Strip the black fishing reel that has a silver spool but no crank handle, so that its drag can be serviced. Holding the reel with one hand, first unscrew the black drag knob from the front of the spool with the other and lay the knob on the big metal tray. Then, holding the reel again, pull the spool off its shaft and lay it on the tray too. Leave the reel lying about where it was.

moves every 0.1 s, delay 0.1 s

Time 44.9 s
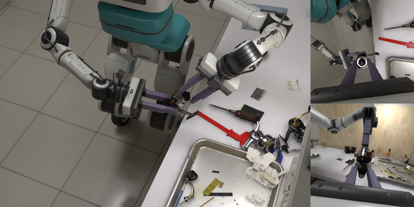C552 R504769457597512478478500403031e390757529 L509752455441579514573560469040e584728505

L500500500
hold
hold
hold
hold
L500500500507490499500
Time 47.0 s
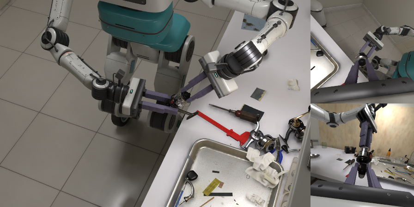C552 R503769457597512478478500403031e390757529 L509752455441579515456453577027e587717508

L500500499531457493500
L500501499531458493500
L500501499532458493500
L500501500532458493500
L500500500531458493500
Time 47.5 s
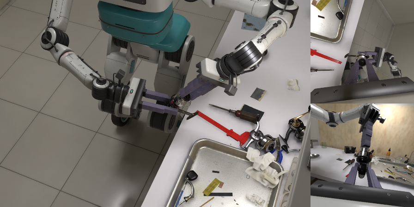C552 R504769457597512478477501403031e390757529 L509752455440579515420444477027e587716508

L501499500531458493500
L501499500532458493500
L502499499532457493500
L502499499532458493500
L502498500532458493500
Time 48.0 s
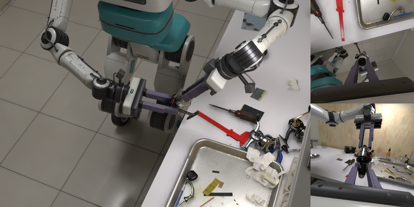C552 R504768457597513478477501403031e390757529 L510752455440579514467492406027e588715509

L502498500532458493500
L502498500531458493500
L502498499524468494500
L501498499512485497500
hold
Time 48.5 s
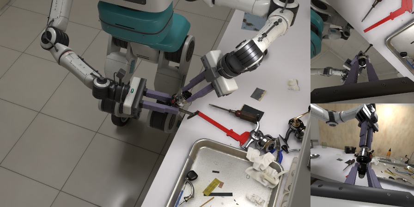C552 R504768457597513478478500403031e390757529 L510751455441579514540544420027e587715508

hold
L500500500500500500500
L500500500
hold
hold
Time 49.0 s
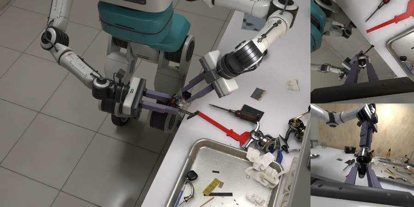C552 R504768457597512478478501403031e390757529 L510752455441579514543546423027e587716508

L500500500500500500500
hold
hold
hold
L500499500500500500513
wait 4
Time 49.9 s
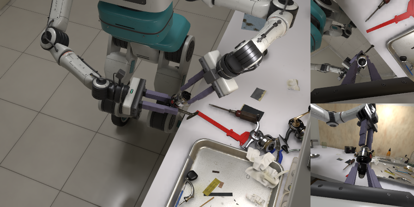C552 R504769457597513478478500403031e390757529 L509752455441579514544546423037e587716508

L501499500491512502500
L502498500478529505500
L502498501470539506500
L501499500468542506500
L500500500468543506500
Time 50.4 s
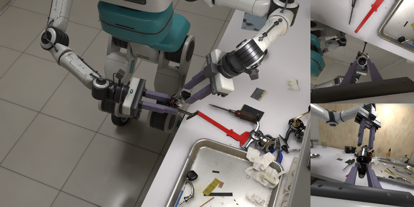C552 R504769457597512478478500403031e390757529 L510751455441579513501517401040e588715509

L500501500469542507500
L500501501469542507500
L500500500468542506500
L500500500468542506500
L500500500468542506500
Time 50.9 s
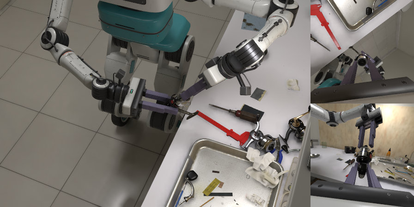C552 R504769457597512478478500403031e390757529 L510751455441579514432459439040e587716508

L500500500468542507500
L500500501469543507500
L500500500469542506500
L500500500468542506500
L500500501468542506500
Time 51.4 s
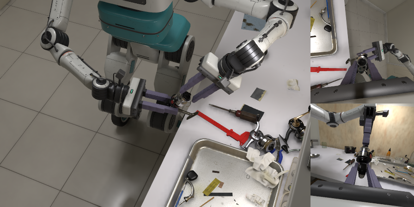C552 R504769457597512478478500403031e390757529 L510751455440579514425439525040e587717508

L500499500468542507500
L500500500468542507500
L500500500468542506500
L500500501468542506500e499503499
L499500500468542507500e499503499
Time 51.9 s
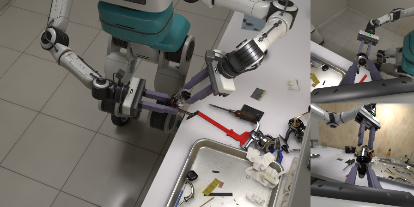C552 R504769457597512478478500403031e390757529 L510751455441579514493478597040e587717508

L499501500468542506500e499504498
L499502500468542506500
L500501500468542506500
L500501501469542507500
L499501501469542507500
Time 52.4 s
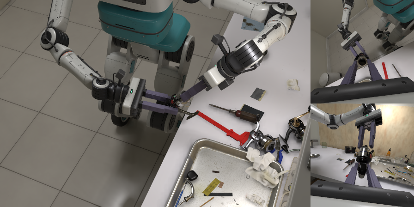C552 R504769457597512478478500403031e390757529 L510751455441579514565537567040e587721507

L499501500468542506500
L499501500468542506500
L499501500468542506500
L499501500477531505500
L499501501490514502500
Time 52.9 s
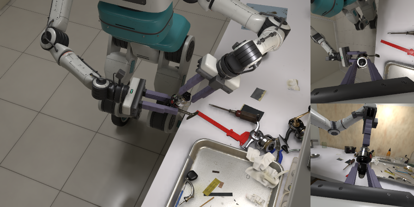C552 R504769457597513478478500403031e390757529 L509752455441579514576561476040e583732504

L500500500
L500499500500500500461
hold
L500500500
hold
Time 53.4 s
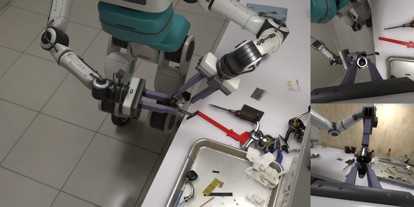C552 R504769457597512478478500403031e390757529 L509752455441579514573560468038e582733504

hold
hold
hold
L500500500509488498500
L500500500522471496500e506485504
L500500500529461494500
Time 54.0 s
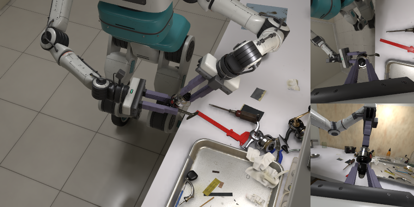C552 R504769457597513478478500403031e390757529 L509752455441579514578561485027e582733504

L500500501531458493500
L500500500531458493500
R500499500 L500500500531458493500
L500500500531458494500
L500500500531458494500
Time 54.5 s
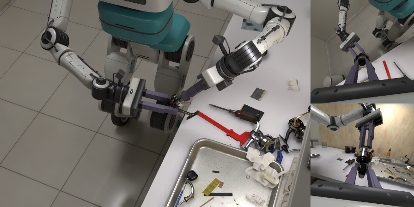C552 R504769457597512478478500402031e390757529 L509752455441579514564536567027e586723507

L500500500532458493500
L499500499532458493500
L499500499531458493500
L500500500531458493500
L500500500531457493500
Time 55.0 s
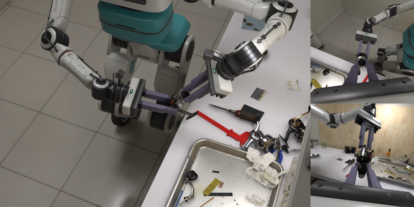C552 R503769457597512478478500403031e390757529 L509752455441579514485471595027e587718508

L500500499532457493500
L500500499531458493500
L500501499531458493500
L500500500531457493500
L500500500531457493500
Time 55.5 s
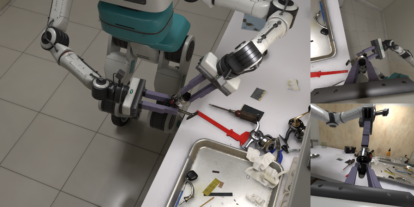C552 R503769457597512478478500403031e390757529 L509752455440579515428439535027e587717508

L500500499531458493500
L500501499532458493500
L500501499532458493500
L501499500531458493500
L501499500531458493500
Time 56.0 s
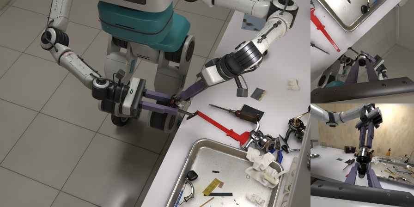C552 R504769457597513478477501403031e390757529 L509752455440579514436464432027e587716508

L502499500532458493500
L502499499532458493500
L502498499532458493500
L502498500532458493500
L502498500531458493500
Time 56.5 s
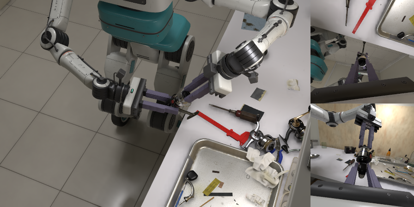C552 R504768457597513478477501403031e390757529 L510751455440579514508524403027e587716508

L502498500523469495500
L502498499510486497500
hold
L501498499500500500500
hold
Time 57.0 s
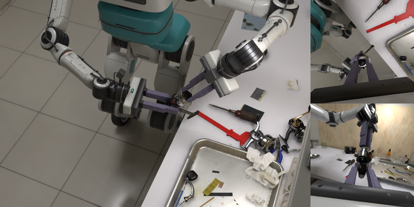C552 R504768457597512478478500403031e390757529 L510751455441579514543546423027e587715508

L500500500500500500500
hold
hold
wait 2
L501499500500501500513
hold
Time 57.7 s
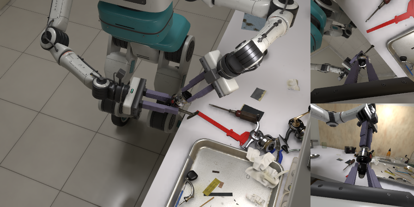C552 R504768457597513478478500403031e390757529 L510751455441579514543547423027e587716508

hold
hold
hold
hold
L500499500493508501500
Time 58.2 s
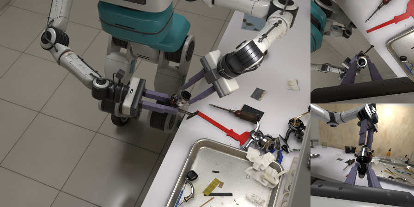C552 R504769457597512478478500402031e390757529 L510751455441579515543547423040e587716508

L501499500480525504500
L501499500471538506500
L500499500469542507500
L500500500469542507500
L500500500468542506500
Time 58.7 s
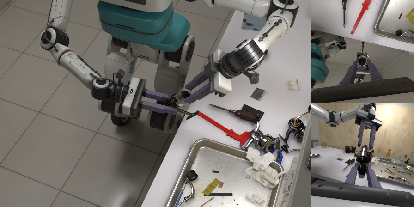C552 R504769457597512478478500403031e390757529 L510751455440579514487508401040e587716508

L500500500468542506500
L500500501469542507500
L500500500469542507500
L500500500468542506500
L500500500468542506500
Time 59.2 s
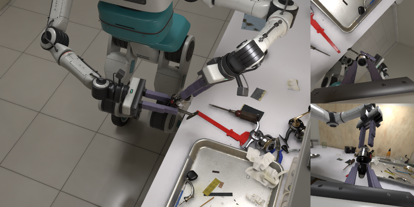C552 R504769457597512478478500403031e390757529 L510751455441579514426453453040e587716508

L500500501468542507500
L500500500468542507500
L500500500468542506500
L500500500468542506500
L500500501468542506500e499501499
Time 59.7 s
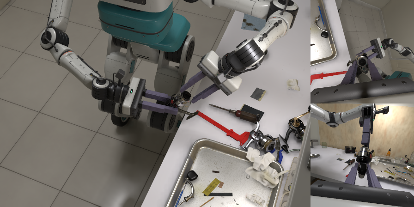C552 R504769457597512478478500403031e390757529 L510751455440579514430441540040e587717508

L500500501468542506500e499502499
L500500500469542506500e499503497
L500500500469542507500e498506498
L500500500468542507500
L500502501468542506500
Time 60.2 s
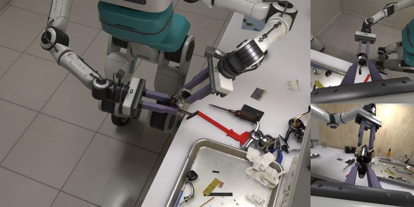C552 R504769457597512478478500403031e390757529 L510751455440579514506487599040e587719508

L499501500468542506500
L499501500468542507500e495517495
L499501500468542507500
L499501500468542506500
L499501500468542506500
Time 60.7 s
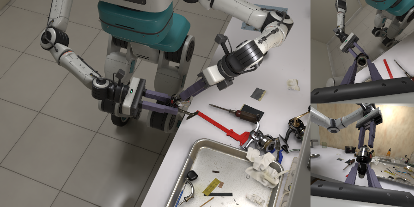C552 R504768457597512478478500403031e390757529 L510751455440579514567540563040e585727506

L499501501468542506500e498505499
L499501501468542506500e499501499
L499501500475534505500
L499500500488517503500
L500500500497505501500
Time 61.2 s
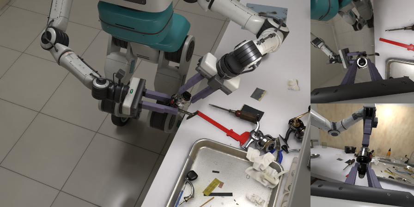C552 R504769457597512478478500403031e390757529 L509752455441579514574561470040e582733504

hold
L500500500500499500461
hold
hold
hold
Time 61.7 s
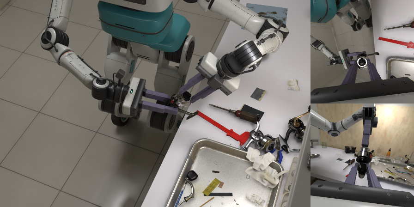C552 R504769457597512478478500403031e390757529 L509752455440579514573561469027e582734504

hold
hold
L500500500506492499500
L500500500519475496500
L500500500528463494500e508483506
L500500500531459493500
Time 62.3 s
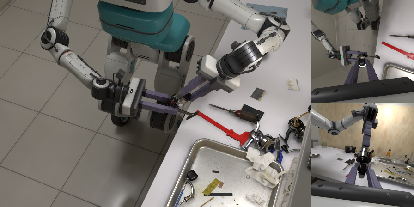C552 R503769457597513478478500402031e390757529 L509752455441579514580560500027e583732504

L500500500532458493500
L500500500532458494500
L500500500531458494500
L500499500531458493500
L499499500531458493500
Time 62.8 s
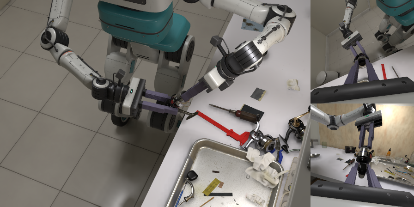C552 R503769457597513478478500402031e390757529 L510752455441579514550522584027e586722507

L500500500531458493500
L500500500532457493500
L500500499532457493500
L500500499531458493500
L500500499531458493500
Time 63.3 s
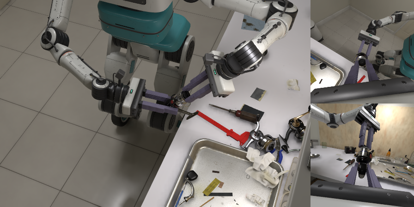C552 R503769457597512478478500403031e390757529 L509752455441579515472463588027e587718508

L500500499531458493500
L500501500531457493500
L500500500531457493500
L500500500531458493500
L500500499532458493500
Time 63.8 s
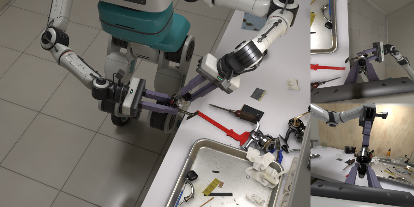C552 R504769457597512478478500403031e390757529 L509752455440579514421439509027e588715509

L500501500532458493500
L500500500531458493500
L501499500531458493500
L501499500532458493500
L501499499532458493500
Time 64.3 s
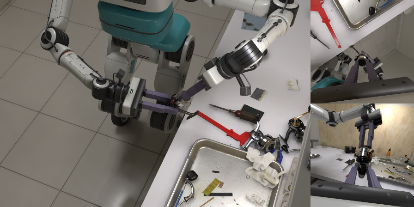C552 R504768457597513478478500403031e390757529 L510752455440579514445473421027e588715509

L501499499532458493500
L502498500532458493500
L502498500531458493500
L502498500531457493500
L502497499525465495500
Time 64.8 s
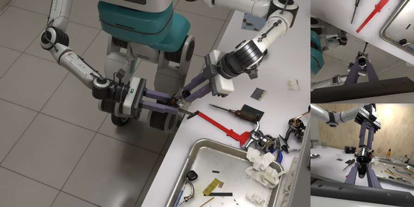C552 R504768457597513478478500403031e390757529 L510751455441579514521532408027e587716508

L502498499513483498500
hold
L501498499
hold
L500500500500500500500
hold
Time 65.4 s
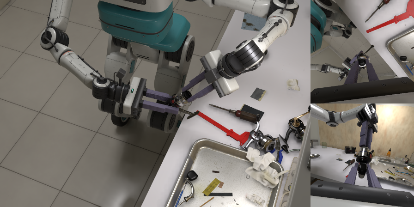C552 R504768457597513478478500402031e390757529 L510751455440579514543546422027e587715508

hold
hold
L500500500500500500500
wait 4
L501499500500500500513
hold
hold
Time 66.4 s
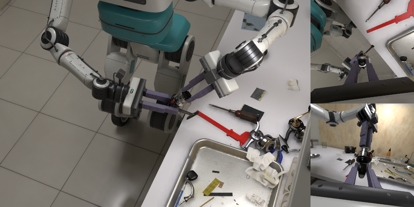C552 R504768457597513478478500402031e390757529 L510752455440579514543547423027e587715508

hold
L500499500493509501500
L501498500480526504500
L501498500471538506500
L501499500469541506500
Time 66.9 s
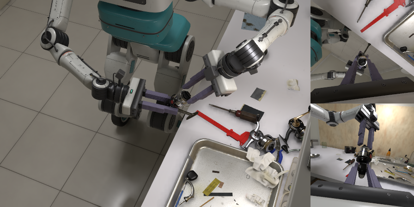C552 R503769457597512478478500403031e390757529 L510751455441579514519531407040e587715508

L500500500469542506500
L500500500468542507500
L500500500468542507500
L500499500468542506500
L500500500469543506500
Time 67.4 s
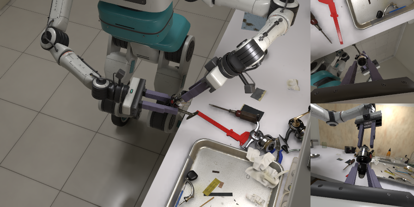C552 R504768457597512478478500403031e390757529 L510751455441579514444471422040e588715509

L500500500469543506500
L500500500468542507500
L500500501468542507500
L500500501468542506500
L500500500468542506500
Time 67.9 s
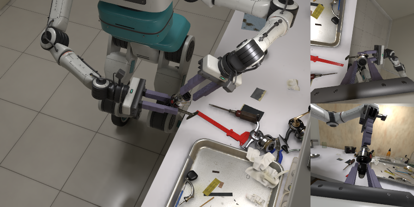C552 R504768457597512478478500403031e390757529 L510751455441579514422439512040e587716508

L500500500469542507500
L500500500469542507500
L500500500468542506500e500500500
L500500501468542506500
L500500500468542506500
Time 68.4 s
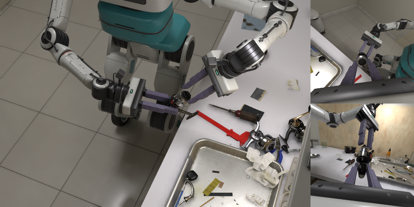C552 R503769457597512478478500403031e390757529 L510751455441579514474464590040e587717508

L499501500468542507500
L499501500468542507500e499508499
L499501501468542506500
L499501500468542506500
L499501500469542506500e495517495
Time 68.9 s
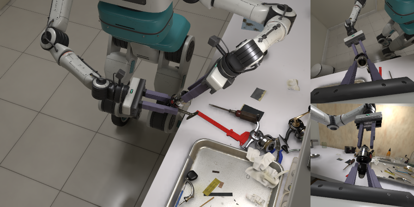C552 R504769457597512478478500403031e390757529 L510751455441579514551524583040e586722507

L499501500469542507500
L499501500468542507500
L500501500468542506500
L500501501468542506500
L499501500475534505500
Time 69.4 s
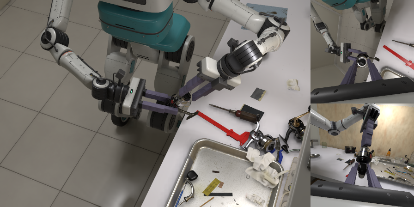C552 R504769457597512478478500403031e390757529 L510752455441579514580560497040e583732504

L499501500487517503500
hold
L500500501
L500500501501500500461
hold
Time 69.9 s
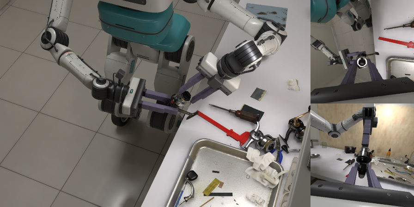C552 R503769457597512478478500403031e390757529 L509752455440579514573561468040e581736503

hold
hold
hold
hold
L500500500506492498500
L500500500518475496500e506488504
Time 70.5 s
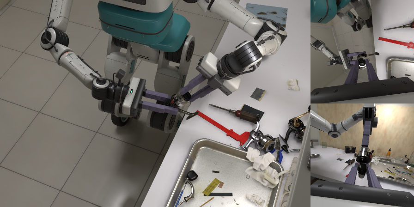C552 R504769457597513478478500403031e390757529 L509752455440579514573561469027e581736503

L500500500528462494500
L500500500531459493500
L500500500532458493500
L500500500532458493500e508480507
L500500500531458493500
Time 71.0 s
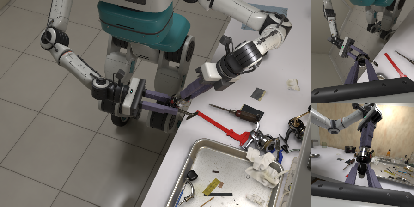C552 R503769457597512478478500402031e390757529 L509752455441579514574547548027e584728505

L500499500531458493500
L500500500531458493500
L500500499531458493500
L500500499532458493500
L500500499532457493500
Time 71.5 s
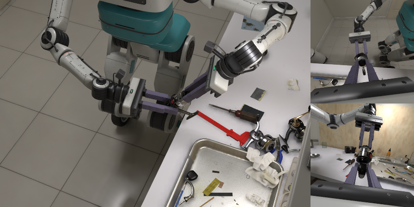C552 R504769457597512478478500402031e390757529 L509752455441579514513492599027e587720507

L500500500531457493500
L500500500531458493500
L500500500531458493500
L500500499531458493500
L500500500531458493500
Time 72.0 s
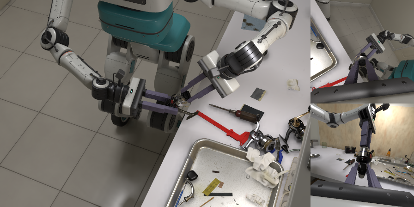C552 R504769457597512478478500402031e390757529 L509752455440579515439444556027e587717508

L500500500531458493500
L500500500532458493500
L500500500532458493500
L500501500532458493500
L501499500532458493500
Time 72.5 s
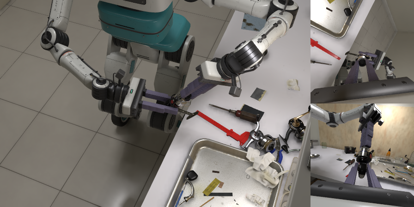C552 R504768457597512478478500403031e390757529 L509752455440579514421446469027e587716508

L501499500532458493500
L502499500531458493500
L502498500531458493500
L502498499532458493500
L501498499532458493500
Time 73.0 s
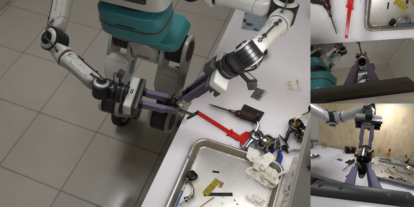C552 R504768457597512478478500403031e390757529 L510751455440579514481503402027e588715509

L502497499532457493500
L501498500525466494500
L500499500513483497500
L500500500
hold
